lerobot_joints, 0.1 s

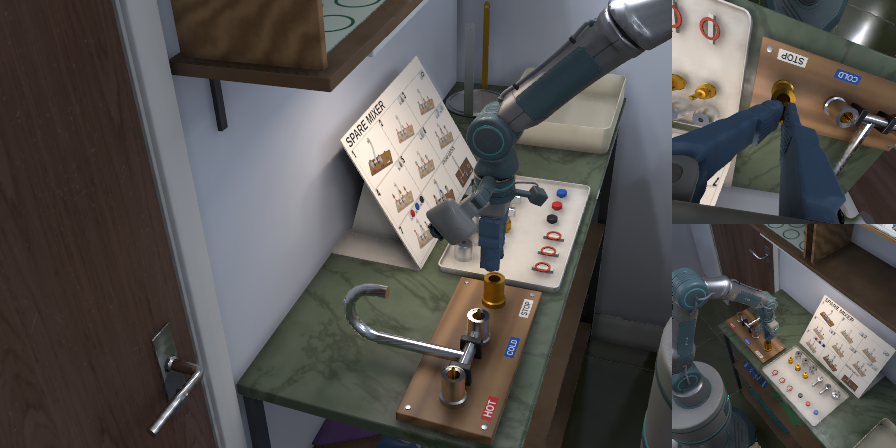R joints -28 15 121 2 44 -4, 411 209 108, -2 2 -100, -51 86 2, 4. Torso joints 142. Base. Camera -363 1015 924, 70 -45 -55, -58 -81 -8
{"j1.pos": -28.1, "j2.pos": 15.1, "j3.pos": 120.8, "j4.pos": 1.7, "j5.pos": 44.3, "j6.pos": -3.8, "grip.pos": 4, "t1.pos": 141.7, "forward.pos": 0.0, "left.pos": 0.0, "turn_left.pos": 0.0}

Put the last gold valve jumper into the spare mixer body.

{"j1.pos": -28.1, "j2.pos": 15.2, "j3.pos": 122.6, "j4.pos": 1.8, "j5.pos": 42.5, "j6.pos": -3.9, "grip.pos": 0, "t1.pos": 141.7, "forward.pos": 0.2, "left.pos": -0.2, "turn_left.pos": 0.0}
